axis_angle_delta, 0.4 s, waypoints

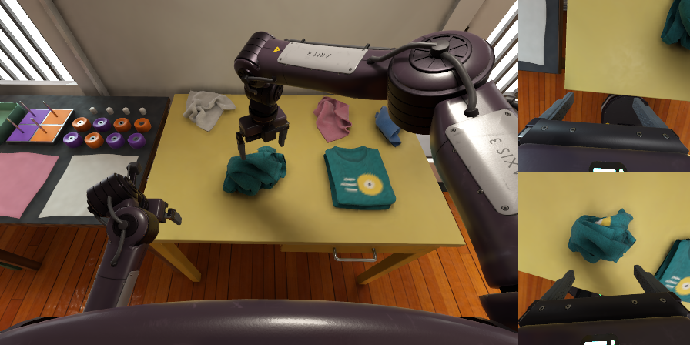R 575 -10 972, 0 0 -100, 41 -91 0, 110. L 386 274 903, 18 0 -98, 0 -100 0, 110. Base. Head 0 56. Camera 127 1 1518, 56 0 -83, 0 -100 0

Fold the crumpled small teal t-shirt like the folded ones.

right position: 0.8 -1.5 -1.6; rotation: -0.01 0.01 1.00 12.6; gripper: 9.7
left position: 0.0 0.0 0.0
base: 0.0 0.0 0.0
